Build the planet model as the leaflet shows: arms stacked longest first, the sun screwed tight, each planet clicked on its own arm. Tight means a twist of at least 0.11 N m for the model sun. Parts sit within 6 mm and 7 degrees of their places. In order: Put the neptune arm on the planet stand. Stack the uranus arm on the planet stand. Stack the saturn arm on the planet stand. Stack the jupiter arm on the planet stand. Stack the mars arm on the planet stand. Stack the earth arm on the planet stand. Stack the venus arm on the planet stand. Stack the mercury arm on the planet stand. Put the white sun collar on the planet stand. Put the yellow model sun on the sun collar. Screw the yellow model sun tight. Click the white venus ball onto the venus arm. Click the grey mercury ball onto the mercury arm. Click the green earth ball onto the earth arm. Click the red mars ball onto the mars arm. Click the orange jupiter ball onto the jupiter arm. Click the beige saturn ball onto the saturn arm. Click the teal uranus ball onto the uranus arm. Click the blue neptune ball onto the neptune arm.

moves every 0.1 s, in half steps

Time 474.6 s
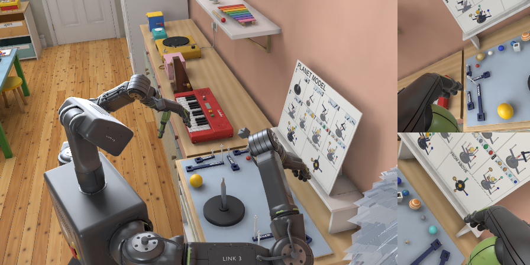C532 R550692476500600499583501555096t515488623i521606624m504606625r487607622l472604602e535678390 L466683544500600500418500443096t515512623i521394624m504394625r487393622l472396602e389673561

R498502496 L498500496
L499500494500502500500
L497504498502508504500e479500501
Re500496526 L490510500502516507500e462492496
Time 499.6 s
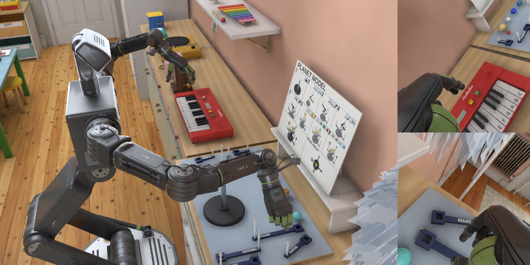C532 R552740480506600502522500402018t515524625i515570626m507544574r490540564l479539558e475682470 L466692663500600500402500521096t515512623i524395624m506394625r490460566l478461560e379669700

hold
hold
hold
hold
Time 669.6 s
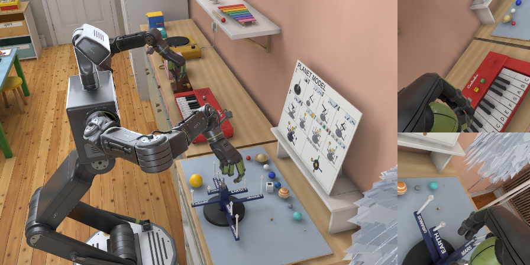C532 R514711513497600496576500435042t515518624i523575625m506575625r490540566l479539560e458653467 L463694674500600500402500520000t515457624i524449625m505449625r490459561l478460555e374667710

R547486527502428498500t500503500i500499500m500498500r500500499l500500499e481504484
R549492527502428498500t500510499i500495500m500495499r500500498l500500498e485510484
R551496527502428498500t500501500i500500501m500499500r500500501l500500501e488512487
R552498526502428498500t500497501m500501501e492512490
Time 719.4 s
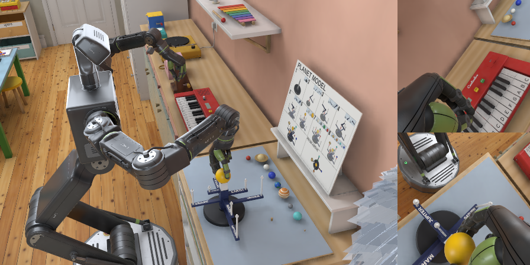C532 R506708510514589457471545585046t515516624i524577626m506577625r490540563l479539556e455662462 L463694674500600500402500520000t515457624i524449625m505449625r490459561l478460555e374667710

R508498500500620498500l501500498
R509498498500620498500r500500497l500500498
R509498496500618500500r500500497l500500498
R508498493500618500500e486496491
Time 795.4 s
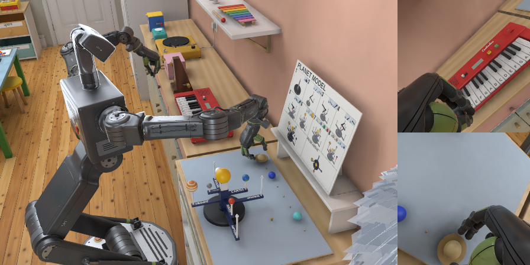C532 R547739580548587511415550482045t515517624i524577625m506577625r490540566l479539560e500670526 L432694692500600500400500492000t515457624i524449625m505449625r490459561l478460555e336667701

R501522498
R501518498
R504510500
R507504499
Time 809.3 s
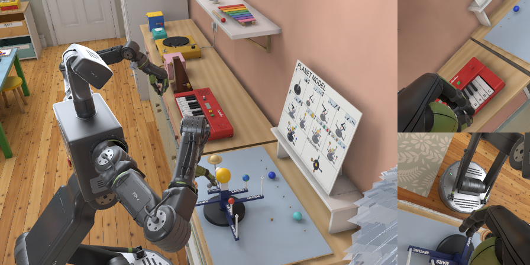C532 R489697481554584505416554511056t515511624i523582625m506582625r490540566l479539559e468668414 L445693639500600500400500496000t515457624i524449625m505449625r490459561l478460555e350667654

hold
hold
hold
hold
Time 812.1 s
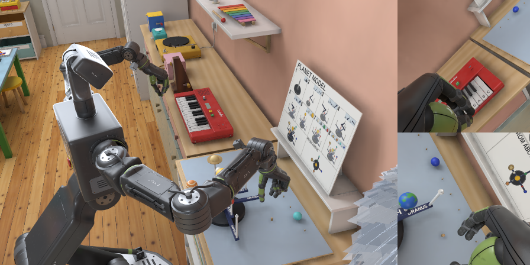C532 R543717490484598485579521557042t514519624i523575625m506576625r490540566l479539560e483666425 L446694639500600500400500497000t515457624i524449625m505449625r490459561l478460555e350667653

R550520506506570492500
R549522508504570491500
R547524509503570488500
R545524508502570487500e535498543
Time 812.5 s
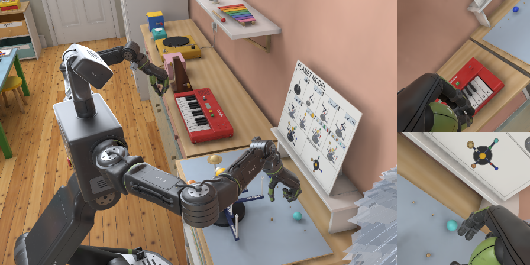C532 R552722492485599496597516517042t514519624i523575625m506576625r490540566l479539560e488667431 L446694639500600500400500497000t515457624i524449625m505449625r490459561l478460555e350667653

R543526507501572489500e537496551
R541530507501570489500e540502559
R539536508499570488500e539506566
R534538508496570489500
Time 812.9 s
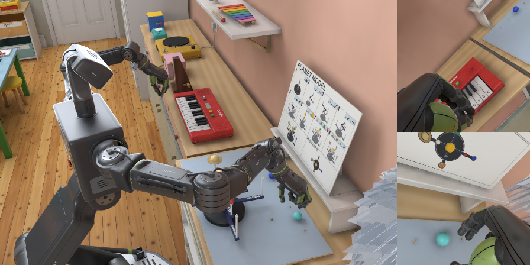C532 R563730494493600502591507460042t514519624i523575625m506576625r490540566l479539560e496667444 L446694639500600500400500497000t515457624i524449625m505449625r490459561l478460555e350667653

R524544505495566491500
R516544503495558491500
R506528501496536494500
R500508500
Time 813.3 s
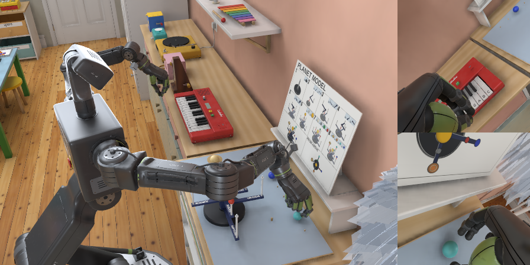C532 R568739496499600500568501427042t514519624i523575625m506576625r490540566l479539560e502671457 L446694639500600500400500497000t515457624i524449625m505449625r490459561l478460555e350668653

hold
hold
hold
hold
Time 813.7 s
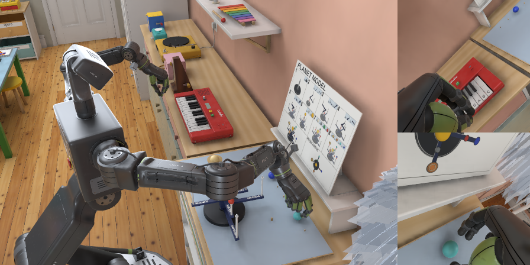C532 R568739495499600500568501426042t514519624i523575625m506576625r490540566l479539560e502671457 L445694639500600500400500497000t515457624i524449625m505449625r490459561l478460555e350668653

hold
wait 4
R502506496
R503514495
R505522498
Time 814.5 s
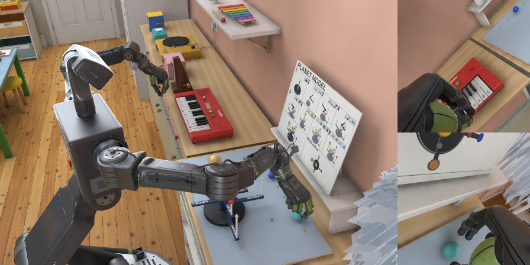C532 R568740495499600500568501426042t514519624i523575625m506576625r490540566l479539560e502672457 L445694639500600500400500497000t515457624i524449625m505449625r490459561l478460555e350668653

R507526499503502499500
R503520499
R500510500500500500500
R498504499
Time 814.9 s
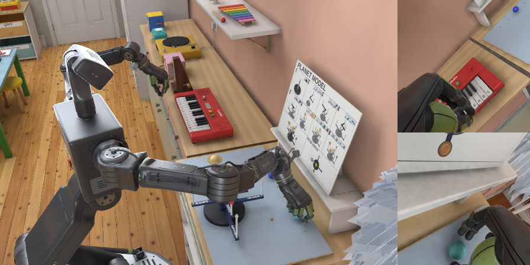C532 R569745495499600501567501426042t514519624i523575625m506576625r490540566l479539560e503674458 L446694639500600500400500497000t515457624i524449625m505449625r490459561l478460555e350668653

hold
hold
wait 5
Rt501505500i500495500m500496500
R498498499500498500500
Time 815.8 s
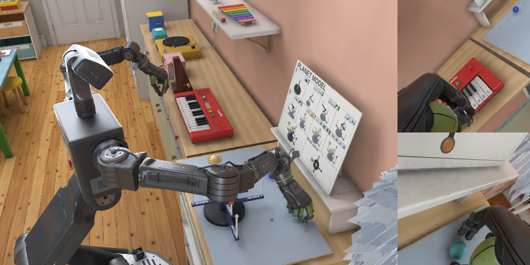C532 R569745495499600501567501426040t515519624i523574625m506575625r490540566l479539560e503675458 L446694639500600500400500497000t515457624i524449625m505449625r490459561l478460555e350668653

Ri500495500
R499496497500500500500t500504500i500495500m500496500
Ri500495500m500496500
R498498499t500503500i500495500
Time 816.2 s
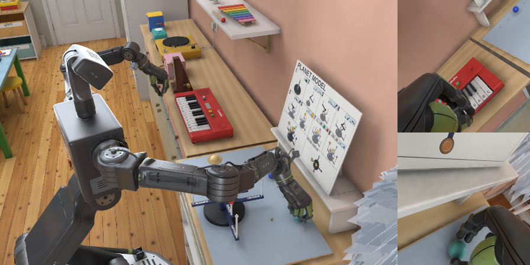C532 R569745495499600501568501426029t515525624i523567625m506570625r490540566l479539560e503675458 L446694639500600500400500497000t515457624i524449625m505449625r490459561l478460555e350668653

Rt500503500i500495500m500496500
Rt500504500i500495500m500496500
Rt500499500i500500499
Ri500501500m500496501
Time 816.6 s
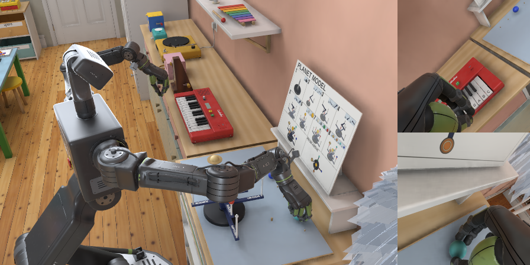C532 R569745495499600501568501426024t515526624i524564626m506566625r490540566l479539560e503675458 L446694639500600500400500497000t515457624i524449625m505449625r490459561l478460555e350668653

R498496499m500496501
R498492499m500496500
R498484499t500504499i500498499m500499499r500500499
R496478498t500509498i499496498m500498498r500500497l500500498
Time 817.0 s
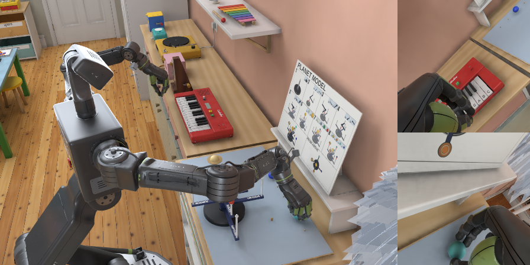C532 R569743495499600501568501426024t515524624i524565626m506562626r490540566l479539560e502674458 L446694639500600500400500497000t515457624i524449625m505449625r490459561l478460555e350668653

R495474497t500508499i500497499m500499499l501500497e499484493
R493474497m500497499r500500497e496480494
R495482497t501507499i500496500r500500497l501501497e499486497
Rt501508498i499495499m500495498r500500497e499502497
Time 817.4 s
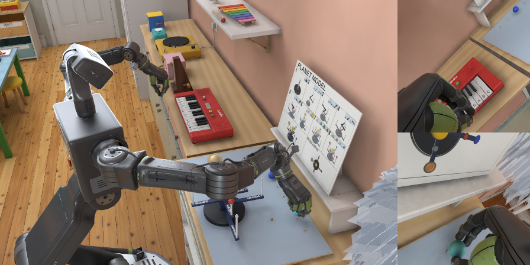C532 R568739495499600501568501426022t515527624i524564625m506563625r490540563l479539557e502671457 L445694639500600500400500497000t515457624i524449625m505449625r490459561l478460555e350667653

Rr500500497l500500498
Rt501510498i499494498m500494498r500500497l500500498
R500492500t501511498l500500498 L499498493
R498462499r500501497l500501498 L507498463500506500500t500499500i500501500m501500500r500500501l501500501
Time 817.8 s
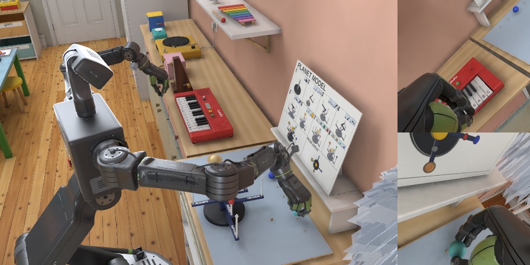C532 R568739495499600501568501426021t515527624i524563625m506562625r490540560l479540554e502671456 L446694639500600500400500497000t515457624i524449625m505449625r490459561l478460555e350667653

R498428499501498498500l500501498 L514498429500512500500t500503500i500497500m501497500r500500502l501501503
R499412497501480498500t501512497i499494499 L523498398500518500500t500505501i500495500m501495501r499499503l501502503
R496416498500458500500m500494498r500501499l500501498e482462460 L525498379500520500500r499500503l500501503
R495430502500442500500 L528498369500522500500t500503500m500497500r500500502
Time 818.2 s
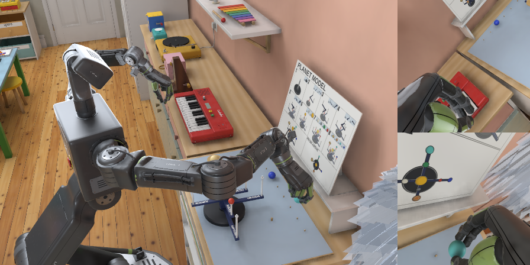C532 R568722495500600501578501438020t515527624i524563626m506562625r490541557l478541552e500665451 L451694619500600500400500508001t515461625i524445625m507445625r490458564l479461558e360660655

R488446506500432500500t501512497i499493498r500501499l500501499 L529498367500524500500e592430498
R483456512500428500500t501513497r499501499 L530500368498524499500r500501501l500500501e602426487
R476460517500426500500 L530498370498524499500e610428475
R470468521500426500500r500501499 L528498369498524499500r500501501e617436465
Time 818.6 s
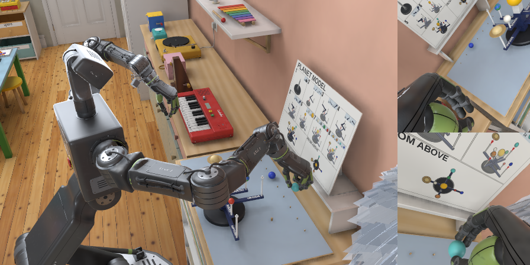C532 R565713497500600501598501478020t515527624i524563626m507562625r490542556l478542551e493662439 L457694594500600500403500524003t515462624i524444625m506444625r490459565l479461559e382644653

R466476524502426501500t502514496m499493497 L528498369498524499500e621442452
R465484527502426501500 L529498372498524499500e620450440
R462490528501426498500i498493497 L529498372498524499500e617458428
R459494529501426498500 L530498370498524499500e611466418
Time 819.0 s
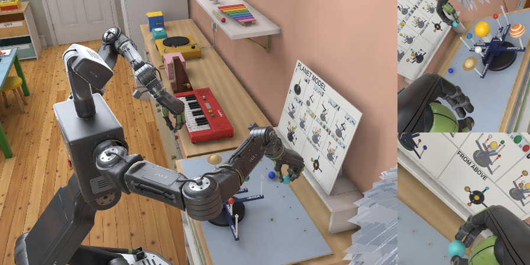C532 R557709503500600501592500539020t515528624i524564625m506562625r490543556l478542551e489664432 L465694562499600500410499543003t515462624i524444625m506444625r490460566l478461560e408632640

R459496529500426500500 L530498370498524499500e603476410
R461498530500426500500 L528498373498524499500e594486406
R460496532500426500500 L528498373499522497500e587494402
R460498532500426500500 L528500373499522497500e578502398
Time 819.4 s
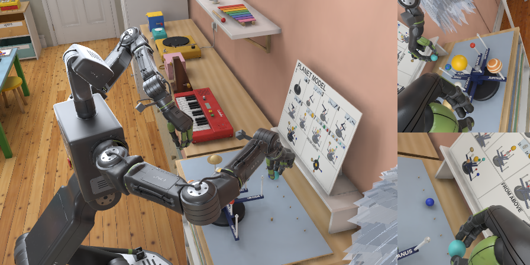C532 R550708508500600501563499577020t516528624i523564625m506562625r490543556l478542551e488665431 L471694537499600500418499557003t515462624i524444625m506444625r490460566l478461560e429629620

R461498530500426500500 L530504374498524499500e570512396
R462504528500430500500 L526510386498522499500e566534410
R465506527501438498500 L522518404499518497500e563554426
R478504518501462498500 L516532434499514497500e554568453
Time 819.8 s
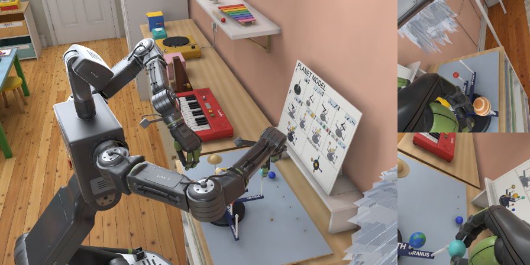C532 R542710515500600501511499599020t516528624i523564625m506562625r490543556l478542551e492667436 L477697509499600500429499571003t515462624i524444625m506444625r490460566l478461560e444635600

R492498507500486500500 L509538462498510499500e537560474
L502526486e518534486
L499508497
R496496500
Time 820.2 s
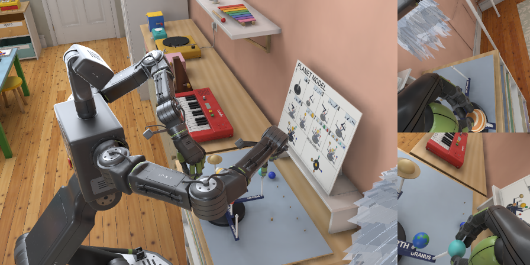C532 R541710516499600501505499600020t516528624i523564625m506562625r490543556l478542551e492667437 L479703504499600500432500574003t515462624i524444625m506444625r490460566l478461560e449643597

hold
Rt500513496i499492498m500494498
hold
hold
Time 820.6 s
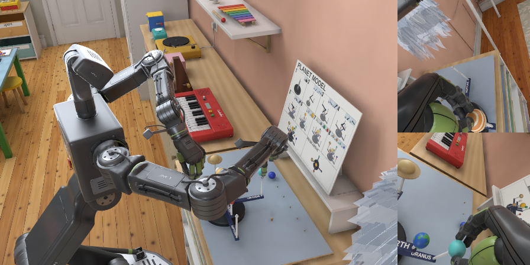C532 R541710516500600501505499600020t515528624i523564625m506562625r490543556l478542551e492667437 L479703504499600500432500574003t515462624i524444625m506444625r490460566l478461560e449643597

R496498503 L498496504
hold
R496498503
hold
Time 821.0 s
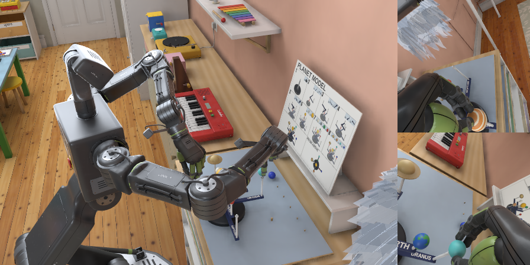C532 R541710516499600501505499600020t515528624i523564625m506562625r490543556l478542551e492667437 L479703504499600500432500574003t515462624i524444625m506444625r490460566l478461560e449643597

hold
R499500502 L499502502499500497500
R501502503 L499508502
R500504504 L499508502e507516499
R498506504 L499508502e509522500
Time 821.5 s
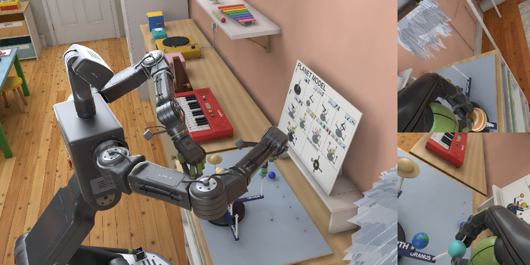C532 R541711516499600501505499600020t515528624i523564625m506562625r490543556l478542551e493667437 L479704504500600499432501574003t515462624i524444625m506444625r490460566l478461560e449644597

R497506501 L497506501e509524500
R496506498 Le507520499
R496506498 L497500501
hold
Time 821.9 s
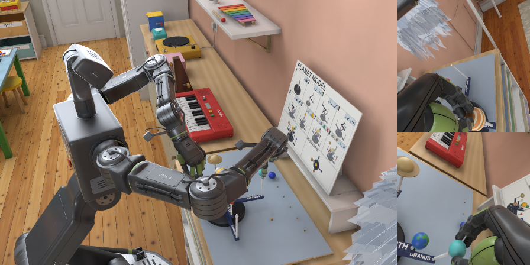C532 R541711516500600502505498600020t514528624i523564625m506562625r490543556l478542551e493667437 L479705504500600499432501574003t515462624i524444625m506444625r490460566l478461560e451648598

hold
hold
R496502500
R496500500
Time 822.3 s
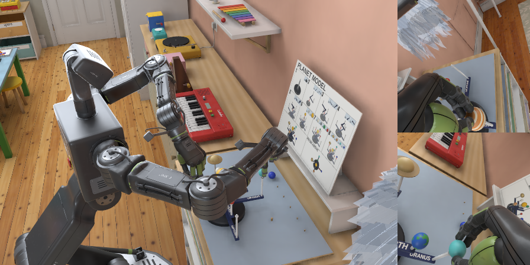C532 R541711516500600502505498600020t514528624i523564625m506562625r490543556l478542551e493667437 L479706504500600499432501574003t515462624i524444625m506444625r490460566l478461560e451648598

R497496501
R497494501
hold
R496494500
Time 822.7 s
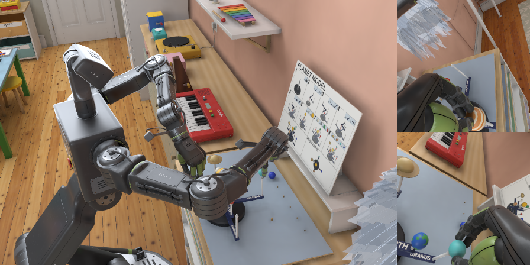C532 R541711516499600501505499600020t514528624i523564625m506562625r490543556l478542551e493667437 L480706504500600499432501574003t515462624i524444625m506444625r490460566l478461560e451648598

hold
hold
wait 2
Rt502513497
hold
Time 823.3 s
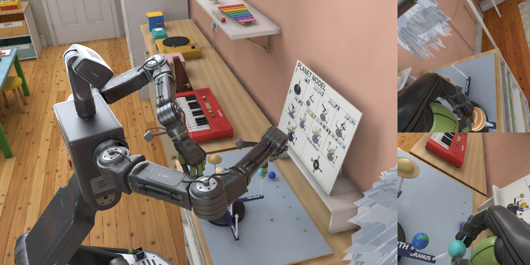C532 R541711516500600501505499600020t514528624i523564625m506562625r490543556l478542551e493667437 L480706504500600499432501574003t515462624i524444625m506444625r490460566l478461560e451648598

hold
L497492501
R496498500 L497488501
R496500500 L497494501
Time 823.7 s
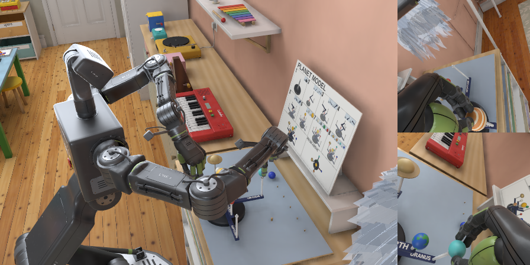C532 R541711516500600501505499600020t515528624i523563625m506562625r490543556l478542551e493667437 L480704504500600499432501574003t515462624i524444625m506444625r490460566l478461560e450647598

R496502500 L497502501
R497504501 L497504501
R497506501 L497504501
hold
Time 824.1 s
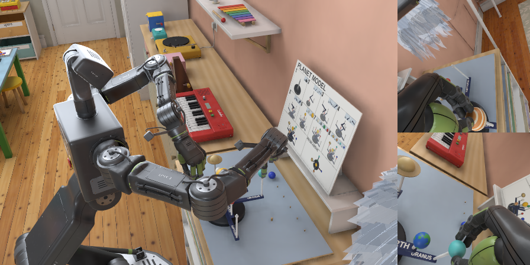C532 R541712516500600501505499600020t515528624i523563625m506562625r490543556l478542551e493667437 L480705504500600499432501574003t515462624i524444625m506444625r490460566l478461560e451648598

hold
hold
hold
hold
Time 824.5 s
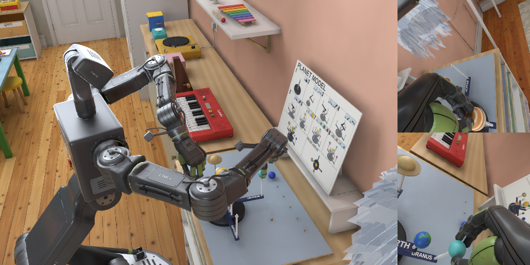C532 R541712516500600501505499600020t515528624i523563625m506562625r490543556l478542551e493667437 L480706504500600499432501574003t515462624i524444625m506444625r490460566l478461560e451648598

L496498500
hold
hold
hold
R497500501t503521493i498488496m500491496r499500501 L497502501
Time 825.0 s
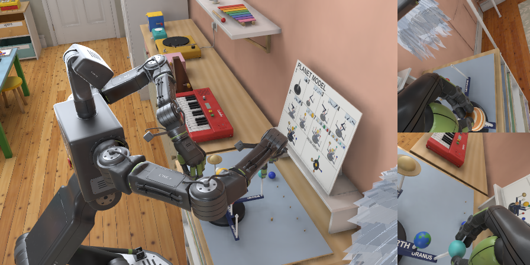C532 R541712516500600501505499600020t515528624i523563625m506562625r490543556l478542551e493667437 L479706504500600499432501574003t515462624i524444625m506444625r490460566l478461560e451648598

R497504501t503527491i498485495m500488495 L497506501
R497510501 L496508500
R497516501t504527490m500487494 L495508502m500499501
R497522501t504528490r500501499
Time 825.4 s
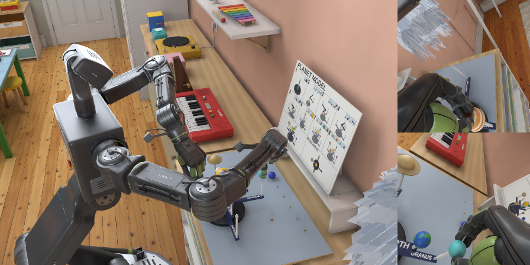C532 R541713516500600502505498600019t515528624i524563625m506561625r489543556l478542551e493668437 L480706504501600499432502574003t515462624i524444625m506444624r490460566l478461560e451649598

R497526501 L496508503
Lm500499502
Lm500498502
R496514498 L496504503m500498503
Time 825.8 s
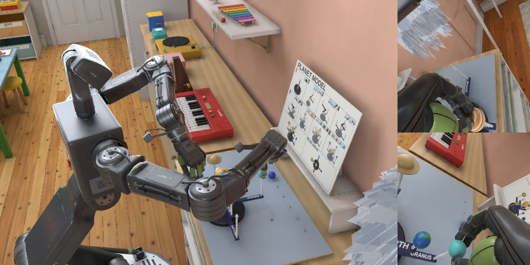C532 R541713517500600502505498600019t515528624i524563625m507562625r490543556l478542551e493668437 L479706504501600499432502574003t515462624i524444625m506445624r490460566l478461560e451649598

R496506498 L496500503
R496500498 L496496503m500497503
R496494498 L496494503
hold
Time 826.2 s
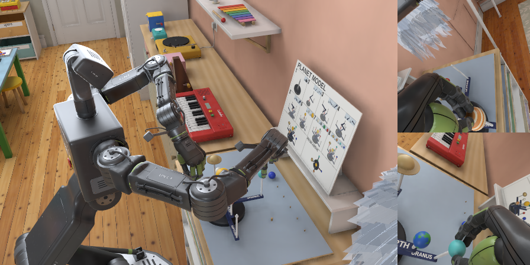C532 R541713516499600501505499600019t515529624i524563625m507562626r490543556l478542551e493668437 L479705504500600499432501574004t515462624i524444625m506442627r490460566l478461560e451648598

R496494500
Lm500501499
Rt503526491i498486495 Lm500502498
Rt502520494i498489497m499489495 L496492503
Rt501507498i499496499m500496498 L493470519500496500500
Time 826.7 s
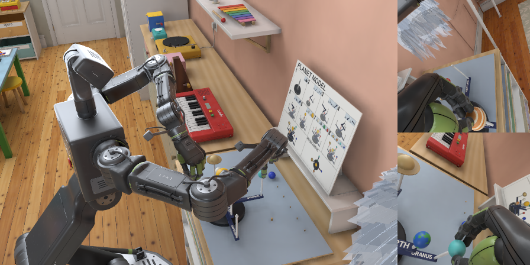C532 R541713516499600501505499600019t515529624i524563626m507562626r490543556l478542551e493668437 L479704505500600499432501573003t515462624i524444625m506444625r490460566l478461560e451648598

R497490501500502500500t500499500i500501500m500501500 L486448542500490500500
R500466509500510500500t500497500i500503500m500503500 L477450580500484500500
R504444520501522498500t500495500i500504500m500505500 L472466613500478500500e450474594
R511456541498544499500t500490500i499511500m500513500r500498503l501498504 L469484629500476500500e439484604
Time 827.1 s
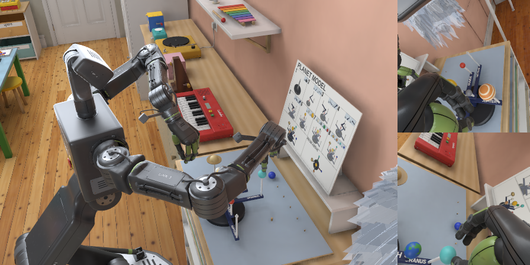C532 R542705519500600502517499598027t514525624i524567626m507567626r490543556l478542551e493666437 L475695523501600499423501564003t515462624i524444625m506444625r490460566l478461560e443642612

R519480558498564499500r500499503l500499503 L467492633500476500500e429494606
R521492566500574500500m500507499r500499505l501498506 L469496634502476501500e420502601
R523494567500576500500r500499503e520466545 L470496632502476501500e410510599
R521500566500574500500r501497504l500500503e524464560 L468498631501478503500e399518594
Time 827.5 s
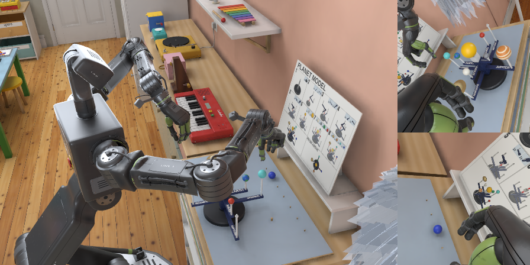C532 R547704533499600500565500576042t514518624i524576626m507576625r490541561l479539557e496660445 L468695552501600499413501549003t515462624i524444625m506444625r490460566l478461560e425643635

R522504564501574498500r500499504l500500502e525466572 L467498633502478501500
R520518561501576498500r500499503l500500502 L467498633502476501500
R520530556501576498500r500500502l501499502 L468496631502476501500
R516544545500576500500r500500502 L468498631502476501500
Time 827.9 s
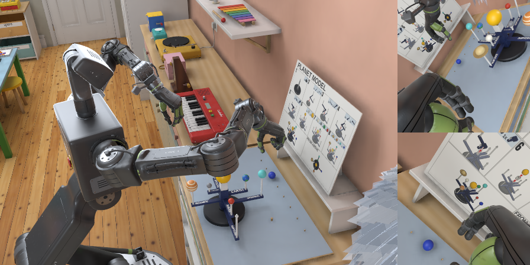C532 R552709546499600501595500530043t515518624i524576626m507576625r490540565l479539559e502655463 L461695580501600500406501533003t515462624i524444625m506444625r490460566l478461560e399649652

R511554537500574500500 L468498631500476500500
R508560526500574500500e513518593 L469496629499476502500
R505566518501576498500e508522595 L469494629502476501500
R504568511501576498500 L469496629502476501500
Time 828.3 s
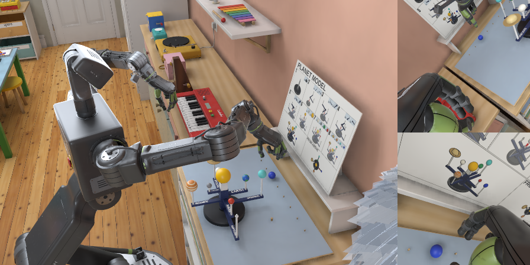C532 R553723551500600501597501475043t515518624i524576626m507576625r490540566l479539559e504658483 L453694609501600499401501515003t515462624i524444625m506444625r490460566l478461560e371660657

R502568505500570500500 L470496626502478501500
R499568502500548500500 L473496616502480501500
R498564499500526500500 L475496601502482501500
R500540496 L479496581502484501500
